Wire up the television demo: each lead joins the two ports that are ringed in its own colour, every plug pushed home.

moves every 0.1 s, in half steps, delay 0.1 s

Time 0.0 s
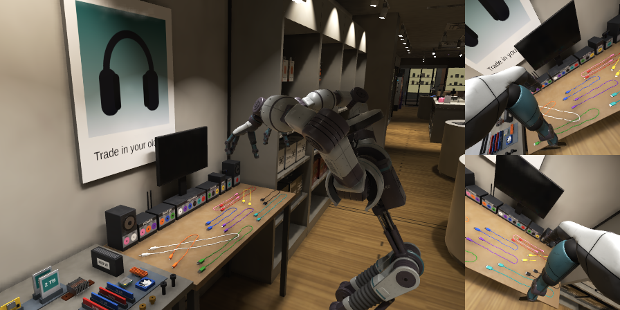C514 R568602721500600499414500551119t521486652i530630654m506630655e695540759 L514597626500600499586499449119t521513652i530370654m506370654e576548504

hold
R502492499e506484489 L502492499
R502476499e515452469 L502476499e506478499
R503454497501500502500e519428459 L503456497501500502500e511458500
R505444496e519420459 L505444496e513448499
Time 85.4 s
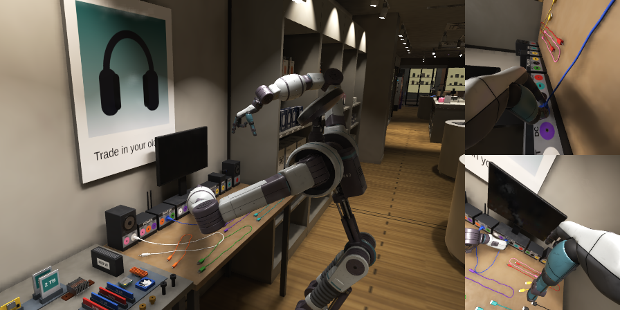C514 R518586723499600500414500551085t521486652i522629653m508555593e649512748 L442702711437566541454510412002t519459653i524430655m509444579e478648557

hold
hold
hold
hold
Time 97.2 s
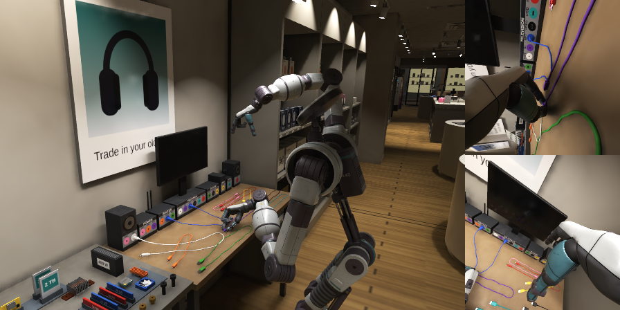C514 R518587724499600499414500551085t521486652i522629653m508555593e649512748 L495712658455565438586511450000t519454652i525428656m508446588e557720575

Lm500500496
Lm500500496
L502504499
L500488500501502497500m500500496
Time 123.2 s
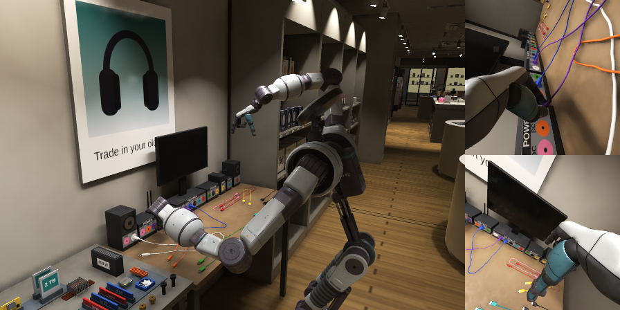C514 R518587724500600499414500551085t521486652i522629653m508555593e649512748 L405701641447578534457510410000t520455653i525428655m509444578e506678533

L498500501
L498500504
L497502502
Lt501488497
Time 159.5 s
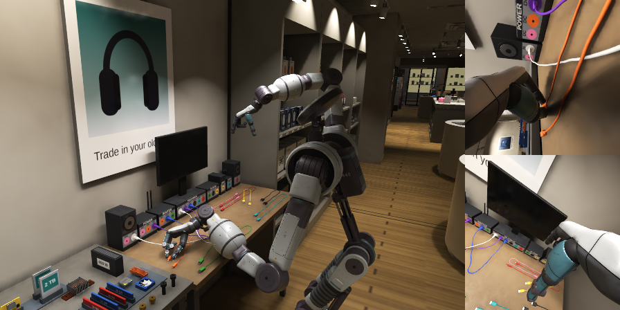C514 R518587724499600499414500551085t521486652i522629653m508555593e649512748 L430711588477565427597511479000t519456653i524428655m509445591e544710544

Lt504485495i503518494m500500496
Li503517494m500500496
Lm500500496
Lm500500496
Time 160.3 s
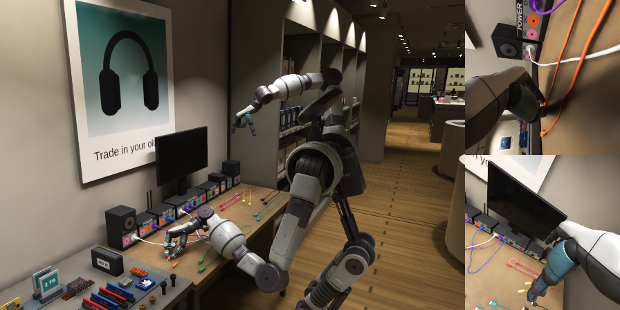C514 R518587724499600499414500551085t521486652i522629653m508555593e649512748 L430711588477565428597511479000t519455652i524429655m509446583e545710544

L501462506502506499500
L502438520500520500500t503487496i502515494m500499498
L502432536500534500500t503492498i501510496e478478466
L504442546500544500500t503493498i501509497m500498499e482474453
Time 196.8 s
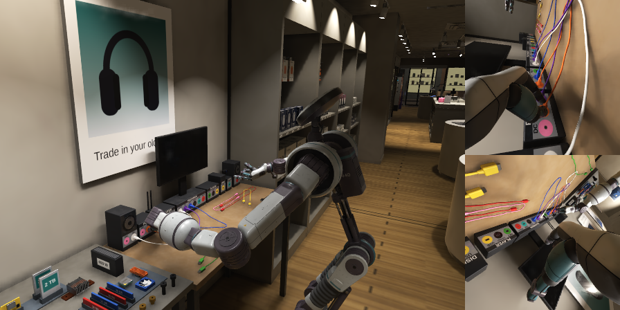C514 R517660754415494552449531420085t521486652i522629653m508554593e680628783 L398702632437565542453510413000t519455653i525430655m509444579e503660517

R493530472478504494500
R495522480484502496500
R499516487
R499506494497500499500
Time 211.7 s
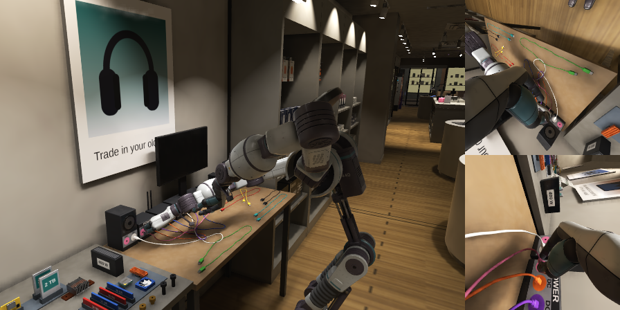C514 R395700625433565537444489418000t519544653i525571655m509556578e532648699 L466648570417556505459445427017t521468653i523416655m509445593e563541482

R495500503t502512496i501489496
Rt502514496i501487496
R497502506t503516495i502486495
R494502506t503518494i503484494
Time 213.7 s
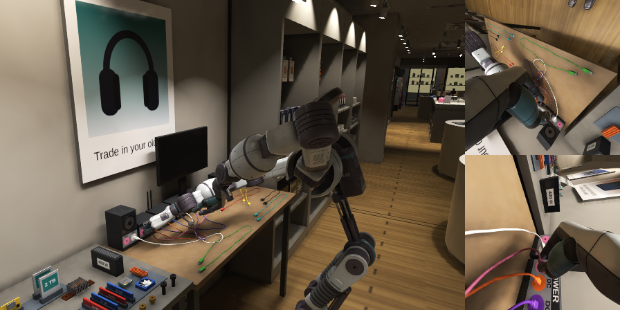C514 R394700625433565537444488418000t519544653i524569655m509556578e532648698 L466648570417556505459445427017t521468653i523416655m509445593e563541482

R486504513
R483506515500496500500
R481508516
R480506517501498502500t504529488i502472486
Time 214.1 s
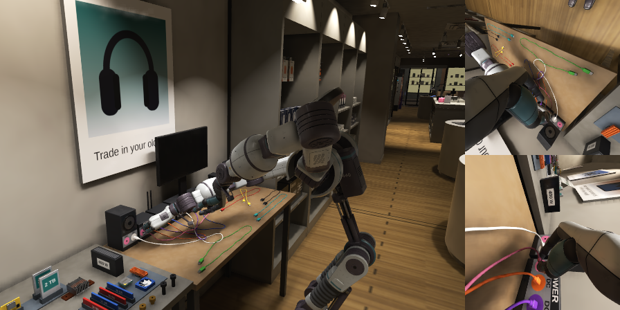C514 R394700626433565536445489417000t520545653i528569655m509556578e531646698 L466648570417555505459445427017t521468653i523416655m509445593e563541482

R476508519501498502500
R474508520500496500500
R480506517500498500500
R498502504500504500500
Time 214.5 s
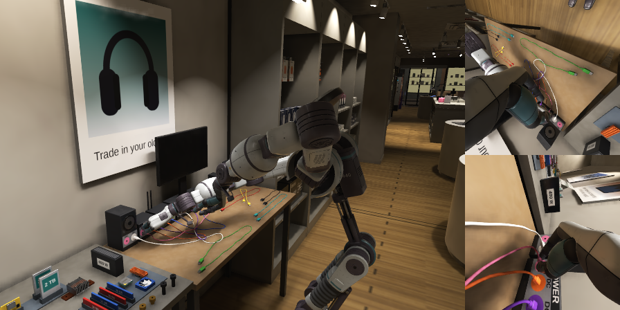C514 R392700626432565534447489416000t521544653i526568654m509556578e531646698 L466648570417555505459445427017t521468653i523416655m509445593e563541482

hold
R495502503
hold
hold
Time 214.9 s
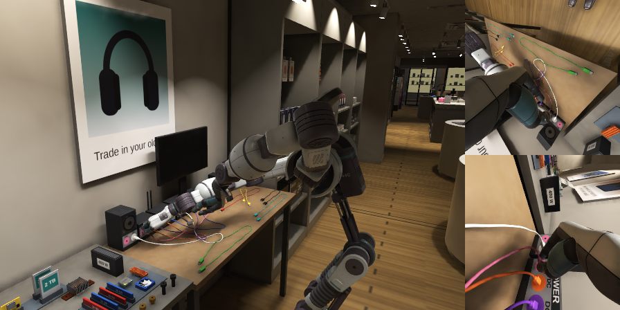C514 R393701626433565535445489417000t520544653i526569654m509556578e531647698 L466648571417556505459445427017t521468653i523416655m509445593e563541482

hold
R500500500
hold
Rt506530489
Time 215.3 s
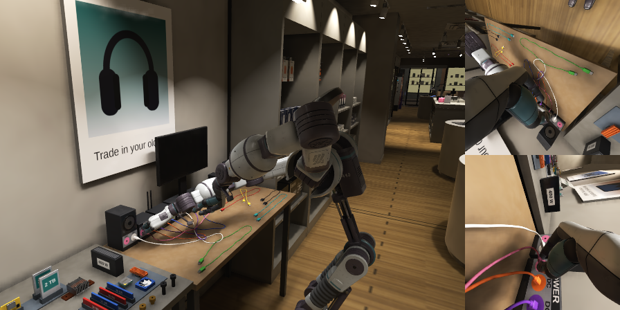C514 R393701626433565535445489417000t520544653i526569654m509556578e531647698 L466648570417556505459445427017t521468653i523416655m509445593e563541482

R498500501
R500500500
hold
hold
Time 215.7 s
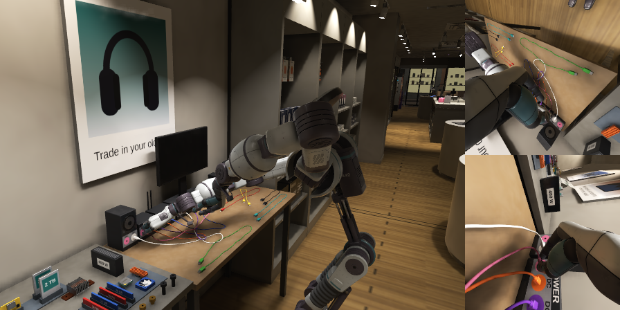C514 R393701626433565535445489417000t520544653i526569654m509556578e531647698 L466648570417556505459445427017t521468653i523416655m509445593e563541482

hold
Rt504523492i503478491
R497500502t502508498i501492498
R495500503500502500500t500499500i499500500
Ri499501500
hold
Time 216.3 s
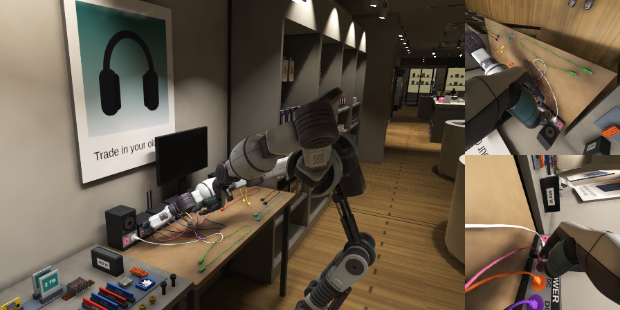C514 R393700626433565536445489417000t520543653i526570655m509556578e531647697 L466648570417556505459445427017t521468653i523416655m509445593e563541482

Rt500500499i500501499
R499500503t500498499i500502499
Rt500494500i499507500m500499504
Rt501490500i498512499m500498509
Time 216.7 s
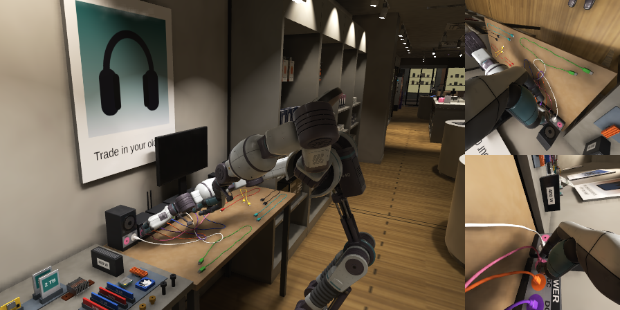C514 R392701627433565536445489417002t520541653i526572654m509556578e531647697 L466649570417556505459445427017t521468653i523416655m509445593e563541482

R500500500t501492501i497512500m500498509
Rt501496500i498506500m500499509
Rm500500506
Rt501498500m500500503
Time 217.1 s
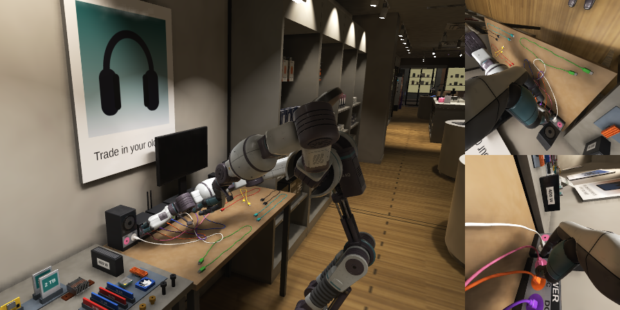C514 R392700627433565536445489417015t520534653i523585654m509554588e531647697 L466648570417556505459445427017t521468653i523416655m509445593e563541482

Rm500500502
R503496501t501497501
R514482508500504500500
R529466518499508498500
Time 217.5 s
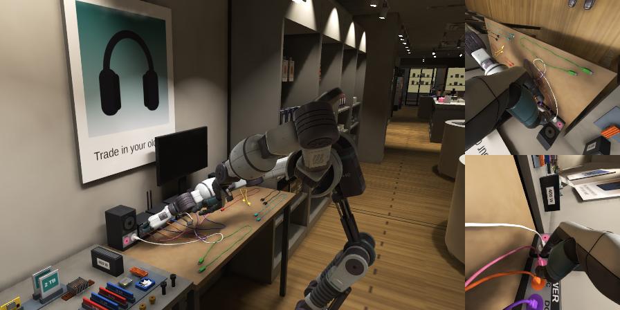C514 R393700627433565536444489418015t521534653i523584655m509554592e532647699 L466649570417556505459445427017t521468653i523416655m509445593e563541482

R548460539497518495500m500501501
R564462562493528492500t501496501e524504569
R572470579492534491500t500499500e527506574
R572476588491538489500t500501499e527496574
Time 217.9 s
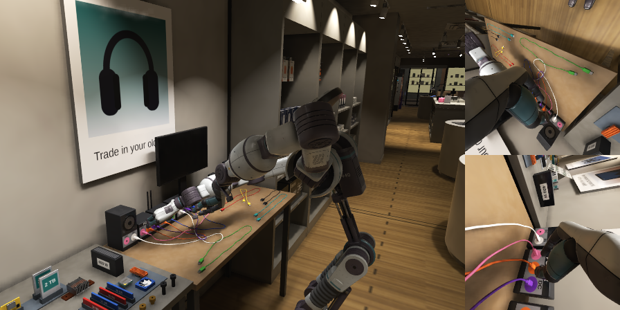C514 R405692637442569543432489427017t522531654i523584655m509555593e536648713 L466648571417556505459445427017t521468653i523416655m509445593e563541482

R571486590489540490500e530500571
R569486594489540490500e531492568
R570494596488540491500e534496566
R568490597489540493500e538502561
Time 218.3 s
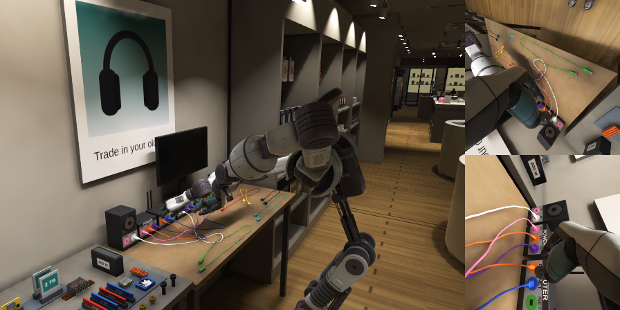C514 R421689657460576551414489450016t522533653i523584655m509555593e544647728 L466649570417556505459445427017t521468653i523416655m509445593e563541482

R571496597489540493500e542512556
R569496598487540494500e544514555
R569500598487540494500e547516553
R569500598487540494500e549516552
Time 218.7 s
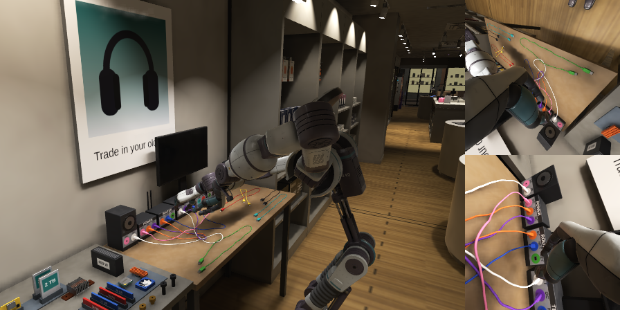C514 R435688675476582552404488474016t522533653i523584655m509555593e551649738 L466648570417556505459445427017t521468653i523416655m509445593e563541482

R568500599486540496500e553516550
R570502600486540496500e557516550
R570502600487540498500e560516551
R569502601486540499500e563516549
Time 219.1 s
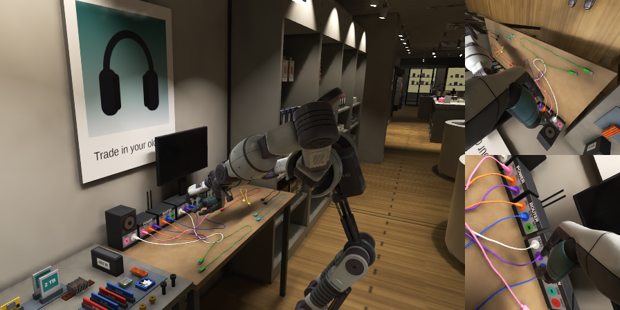C514 R450688696492587548401489503016t522533653i523584655m509555593e563653750 L466648570417556505459445427017t521468653i523416655m509445593e563541482

R569506601487540501500e567516547
R569502601488538503500e567512544
R563508588489534502500e563512537
R553508575489530502500e554510529
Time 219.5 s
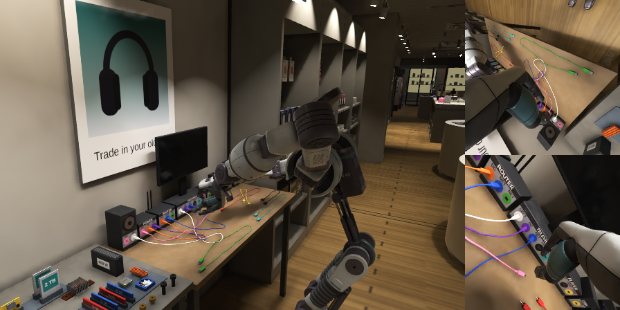C514 R468689719504592538407489535016t522533653i523584655m509555593e581657762 L466649570417556505459445427017t521468653i523416655m509445593e563541482

R540512556494524501500e541510522
R529516541496516500500e530510515
R515512521498508501500e516506507
R502502508500504500500
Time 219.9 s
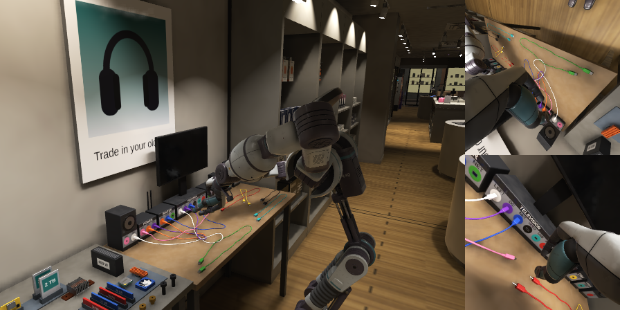C514 R476692730508594532413490549016t522533653i523584655m509555593e589659766 L466649571417556505459445427017t521468653i523416655m509445593e563541482

hold
R499500498
R498500497500498500500
R490496487500488500500
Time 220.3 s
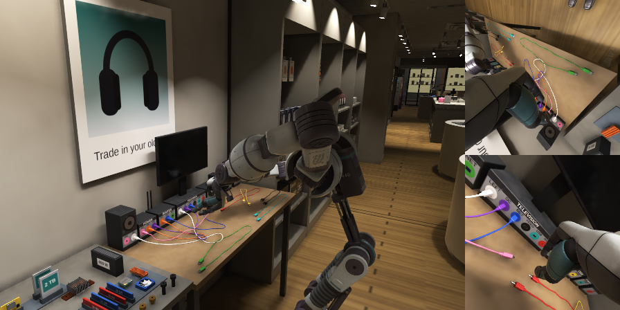C514 R476692730508594532414490550016t522533653i523584655m509555593e588659766 L466648570417556505459445427017t521468653i523416655m509445593e563541482

R481494476500478500500
R474494467499470498500
R472498463499466498500
R475506469499470498500
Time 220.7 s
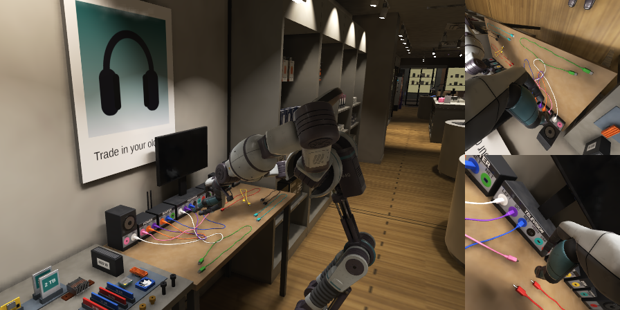C514 R471691725503594533406491534016t522533653i523584655m509555593e587657765 L466648570417556505459445427017t521468653i523416655m509445593e563541482

R482514478500478500500
R491510489498488501500
R498504497
hold
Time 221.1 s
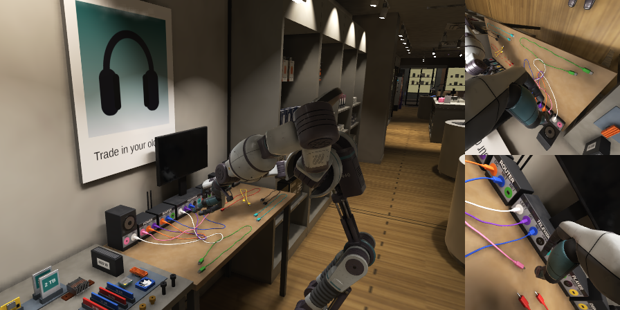C514 R468692721499594533403492521016t522533653i523584655m509555593e586658765 L466649570417556505459445427017t521468653i523416655m509445593e563541482

hold
R499514491506500499500e491498493
R498530480513502499500t499503500i500497500e479504484
R495542473520502498500t500505499i501494499m500500499
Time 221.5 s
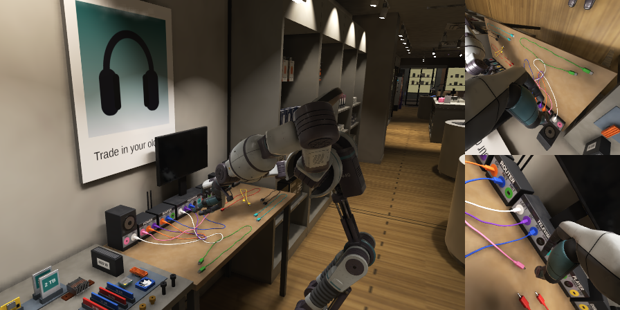C514 R468693720499594534403492521016t522533653i523584655m509555593e586658765 L466648571417556505459445427017t521468653i523416655m509445593e563541482

R497548472520502498500t500499500i500500501m499500500
R497546479515502498500t500501501i500499501
R499546487509502499500t501506499i501493498m500500499
R500542496504500500500t500499501i500498500m501500500
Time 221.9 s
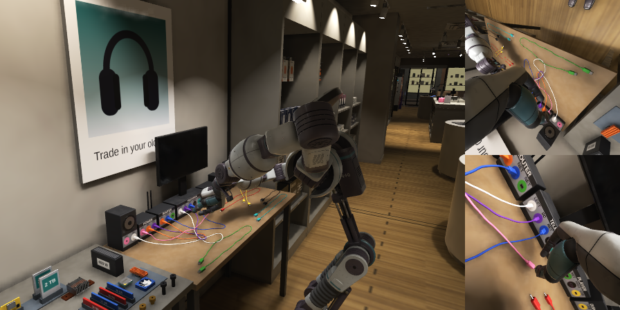C514 R467703715501589546403491521014t521534653i523582655m508555593e581661759 L466649570417556505459445427017t521468653i523416655m509445593e563541482

R500534500t500501500i500498500
R500526500t499497501i499504501m500500501e503504498
R499518498
R500514500
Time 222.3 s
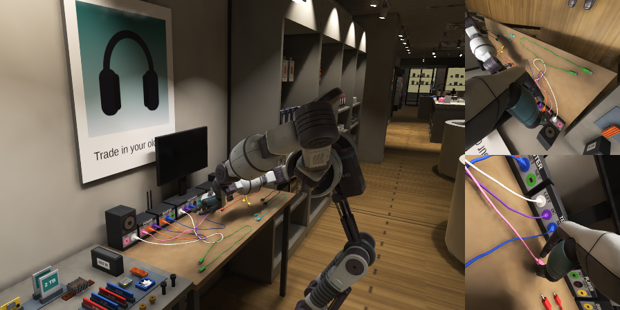C514 R467710715501588548403490521010t520536653i523579655m509555593e581664757 L466648570417556505459445427017t521468653i523416655m509445593e563541482

hold
Rt504498501
Rt505498501
Rt504500501i500499500
Rt504504501i501496500
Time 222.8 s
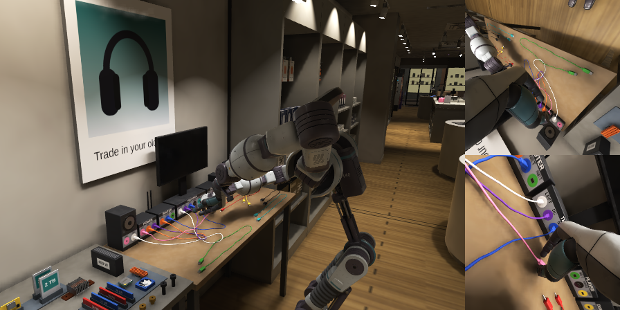C514 R467710714502588548403491521010t518537653i523580655m509555593e581664757 L466648570417556505459445427017t521468653i523416655m509445593e563541482

hold
Rt503505500i500496500
Rt503506500i500496500
Rt503506500i500496500
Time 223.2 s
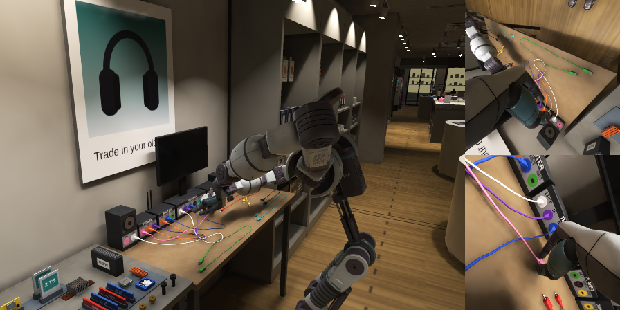C514 R468710714502588548403491521006t518539653i524576655m509555593e581664757 L466648570417556505459445427017t521468653i523416655m509445593e563541482

Rt504506500i501496500
Rt504507500i500495500
Rt504507500
Rt504505499i500497499
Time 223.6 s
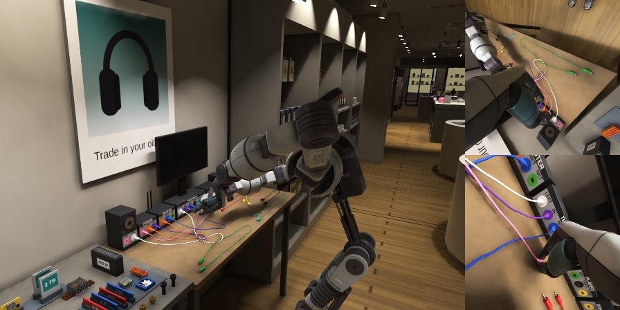C514 R468710714502588548403491521000t517543654i524572655m509555593e581664757 L466648570417556505459445427017t521468653i523416655m509445593e563541482

Rt505511496i501492496m500500497
Rt506517494i503486494m500499496
Rt506518494i503485495
Rm500500496
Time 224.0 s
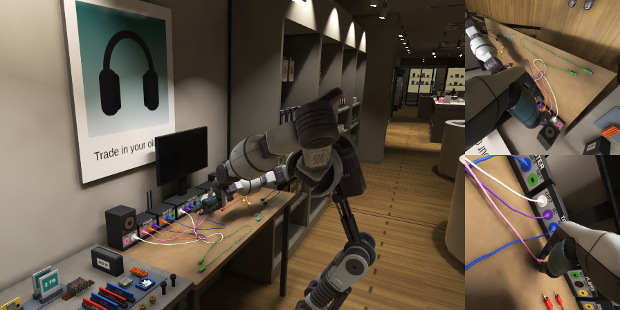C514 R467710714502588548403490521000t517545653i525570654m509554590e581664757 L466648570417556505459445427017t521468653i523416655m509445593e563541482

Rm500500496
Rm500500496
Rm500500496
R499506503
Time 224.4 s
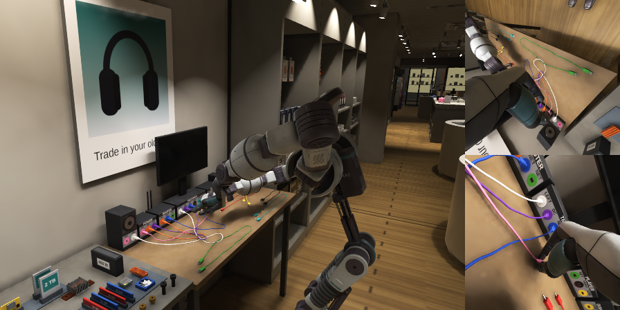C514 R467710715501588548403490521000t517544653i525570654m509554586e581664757 L466648570417555505459445427017t521468653i523416655m509445593e563541482

R501486502i502488495m500500496
R503460498
R516430488500506500500t505514496i501490496m500500496e488476507
R539422475500510500500t504508498i499494498m500501497e484476505
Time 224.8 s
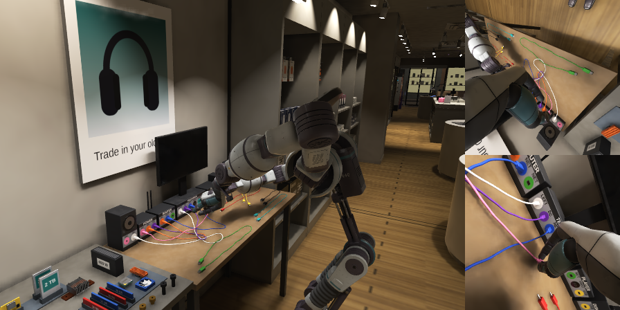C514 R468705714501588548403490521000t518545653i526571654m509554581e581663758 L466648571417556505459445427017t521468653i523416655m509445593e563541482

R564438458500516500500i499494498e487496494
R583472444502522499500t504509498i500493498m500501499e491518480
R579518445501520497500t503511497i501490497e496534474
R561550457501516497500t503513496i502489496e505542474
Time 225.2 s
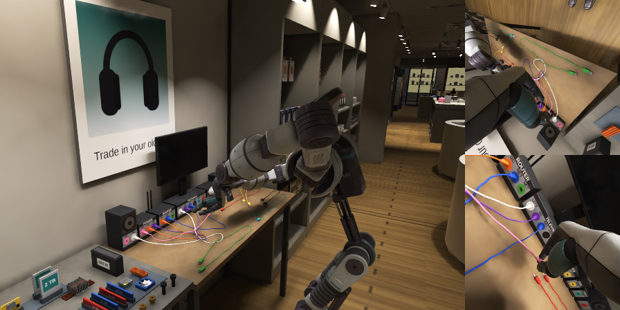C514 R482695705506588547406489533000t519544653i524572655m509555579e579662757 L466648570417556505459445427017t521468653i523416655m509445593e563541482

R537566476501512497500t503514496i502487496e510540478
R516560488t503512496i502489496e510528485
R506548494t503514496i502488496e508518490
R502532496t502509497i501492497
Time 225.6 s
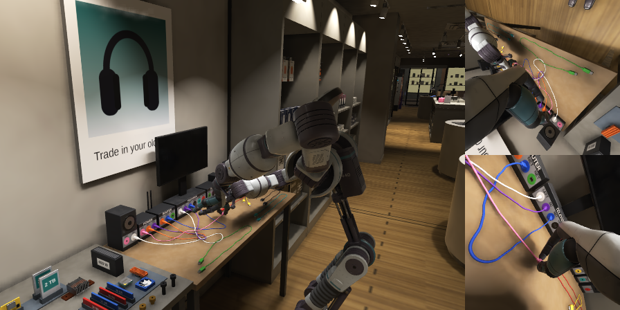C514 R489707700510588547408490539000t519545653i524571654m509556579e581670753 L466648571417556505459445427017t521468653i523416655m509445593e563541482

R502516499t502507498i501495498
hold
Ri501493498
Ri501493498
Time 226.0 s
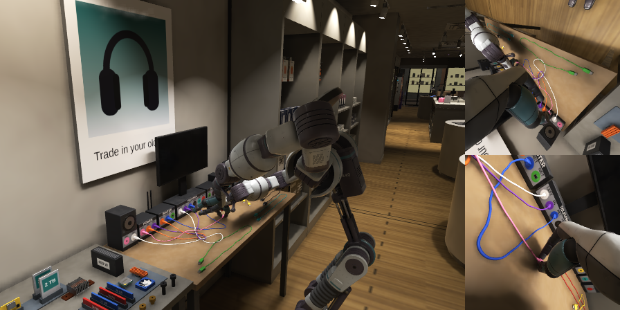C514 R490710700510588547408490539000t519545653i525572654m509556579e582671752 L466648570417556505459445427017t521468653i523416655m509445593e563541482

Rt501505499i500495499 L500502504
Rt500502500i500498500 L503508521503506498500
R498500501t500499500i501500500 L509514543506514494500
Ri500501500 L513522569508522490500
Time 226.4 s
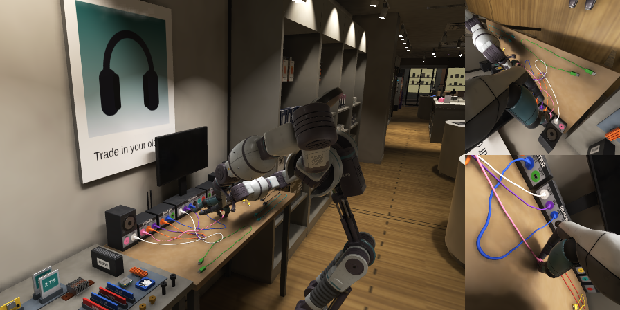C514 R490710700510588547408490539000t518544653i524573655m509556579e582671752 L467650575418557510455448428017t521468653i523416655m509445593e559545480

R500496500i500501499 L514528587510528489500
R511482507502494499500t501499500 L515534600511530487500
R520464518504486500500t501497500i500503500 L513534606510532485500
R530452540506474499500t501491500i499508500m500499503 L515532605508532486500
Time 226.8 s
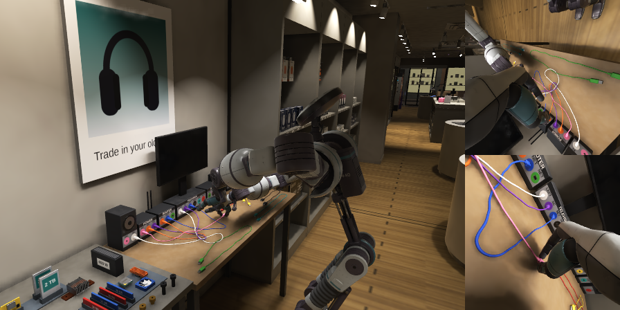C514 R491706701508587549407490534002t519542653i524574654m509556579e584669756 L470657597429563531435458436017t521468653i523416655m509445593e542568476

R539452558508464498500t501490500i498510500m500500505e569440582 L515530600508530486500
R538456566509462499500t502492500i499507500m500497507e583434586 L513528590506526487500
R535464563509462499500m500499510e588440576 L511526582505524488500
R531470561509464499500t501499500e592442566 L509524574505524488500
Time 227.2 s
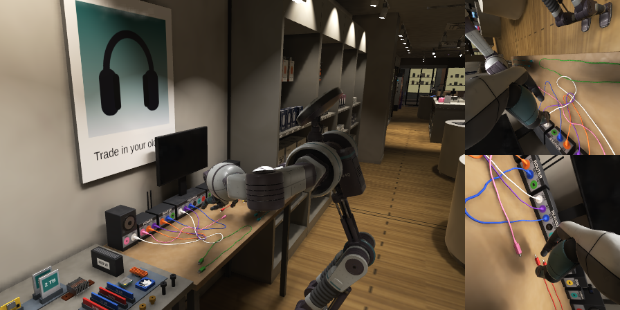C514 R498697713497584555401489511015t520533653i523583654m509554585e595660768 L473663616442567546421467448017t521468653i523416655m509445593e527590478

R529472562507464500500e601438561 L507524575504522486500
R528470564507462500500m500501503 L507526579502524487500
R530472571508460502500 L510528584502524487500
R531472577508458502500 L511528591501526486500
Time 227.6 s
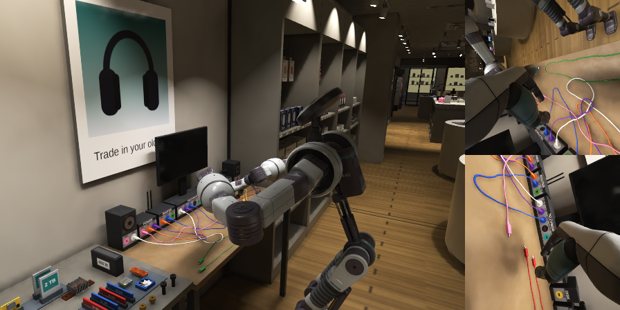C514 R504690728479579557403489479016t521533653i523584655m509554592e623643784 L476670635461571558409478465017t521468653i523416655m509445593e509629493

R536472581509456504500 L510530596499528487500
R536470585509452504500 L510534603498530485500
R537470592509450507500e644412513 L512536607497532483500
R535474588507454508500e625416503 L511534602498530485500
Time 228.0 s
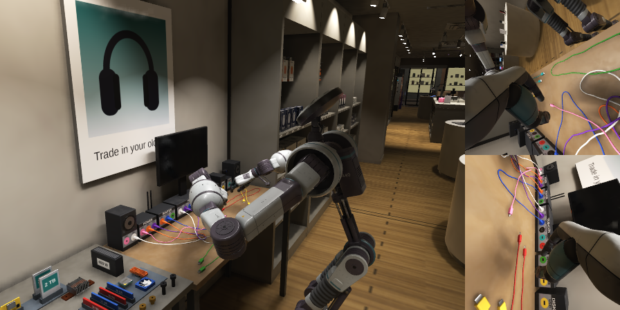C514 R510684743460575553414490451016t521533653i523584655m509554592e644632789 L479676654481574564402488484017t521468653i523416655m509445593e499648513

R532478579506458506500 L510532592496526486500
R526480568506462506500 L510528580496522489500
R517482553503472505500 L507522563497518490500
R511488538500482504500 L506518550496514493500
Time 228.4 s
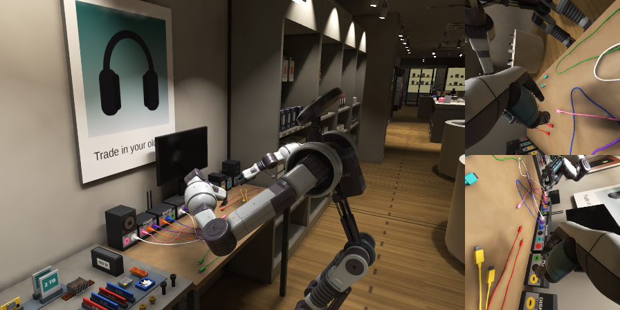C514 R516679759442570542434489426016t521533653i523584655m509554592e669614789 L483683675503577564400499505017t521468653i523416655m509445593e489663544

R507492528501486502500 L503516545497514495500
R509494527501486502500 L505516544497514495500
R509492527501486502500 L506516545497512495500
R510492529501488502500 L505518548497512495500e490504562
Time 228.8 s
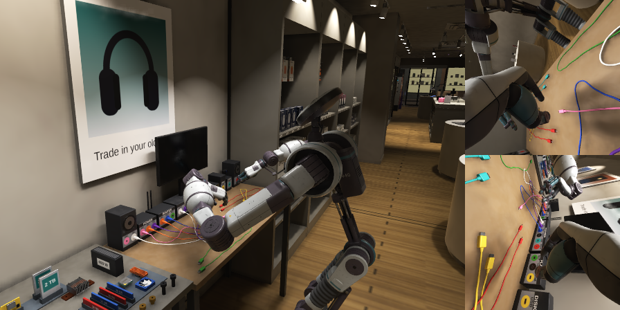C514 R517677764437568536441488420016t521533653i523584655m509554592e671610788 L484686683512577562401504515017t521468653i523416655m509445593e487665555

R508494525502490503500 L505518548497514495500
R507496524502490503500 L504516546497514495500
R505498516501492502500 L506522545496512493500
R501496506 L504522542497512495500
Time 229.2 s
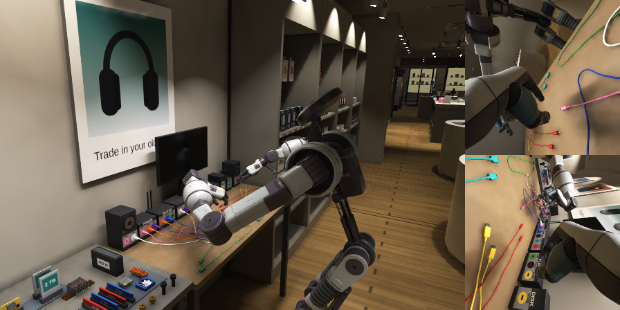C514 R519676769432567532448488415016t521533653i523584655m509554592e674608787 L486690693522578559403509524017t521468653i523416655m509445593e485666569

L505516527498508497500
hold
hold
hold
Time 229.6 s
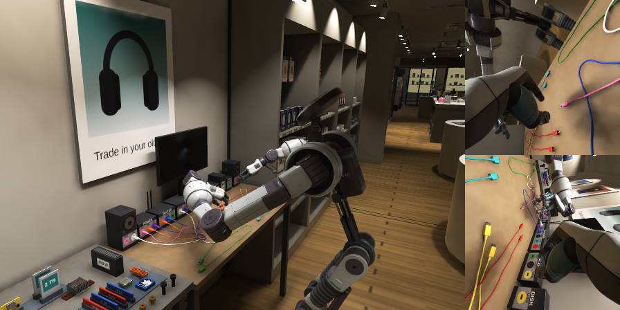C514 R519676770432566531449488415016t521533653i523584655m509554592e675609787 L486693698527578557405511529017t521468653i523416655m509445593e485667578

hold
hold
L499502503
R501502502 L498502504
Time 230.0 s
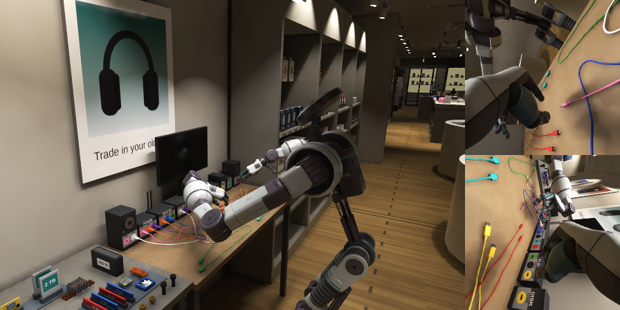C514 R519676769432566531449488415016t521533653i523584655m509554592e675609787 L486693698526578557405511529017t521468653i523416655m509445593e485667578

hold
R500500500
hold
hold
